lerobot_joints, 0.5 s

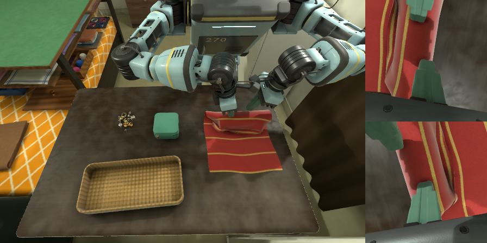R joints 121 27 -79 103 91 -82 -13, 506 -23 82, 1 32 -95, 100 -2 1, 0. L joints 123 32 -80 109 95 -82 -14, 482 50 88, -2 -31 -95, -100 2 1, 0. Torso joints 255. Base. Camera 887 -181 604, -55 -3 -84, -2 100 -2
{"right_j1.pos": 121.1, "right_j2.pos": 26.7, "right_j3.pos": -79.0, "right_j4.pos": 103.1, "right_j5.pos": 91.2, "right_j6.pos": -81.5, "right_j7.pos": -13.3, "right_grip.pos": 0, "left_j1.pos": 122.8, "left_j2.pos": 31.9, "left_j3.pos": -79.8, "left_j4.pos": 108.9, "left_j5.pos": 94.9, "left_j6.pos": -81.7, "left_j7.pos": -14.4, "left_grip.pos": 0, "t1.pos": 254.9, "forward.pos": 0.0, "left.pos": 0.0, "turn_left.pos": 0.0}

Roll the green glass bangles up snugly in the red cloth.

{"right_j1.pos": 121.3, "right_j2.pos": 24.5, "right_j3.pos": -79.9, "right_j4.pos": 94.5, "right_j5.pos": 88.8, "right_j6.pos": -80.1, "right_j7.pos": -20.3, "right_grip.pos": 0, "left_j1.pos": 121.2, "left_j2.pos": 30.5, "left_j3.pos": -80.2, "left_j4.pos": 103.3, "left_j5.pos": 93.9, "left_j6.pos": -81.3, "left_j7.pos": -18.8, "left_grip.pos": 0, "t1.pos": 255.8, "forward.pos": 0.1, "left.pos": -0.2, "turn_left.pos": 0.0}
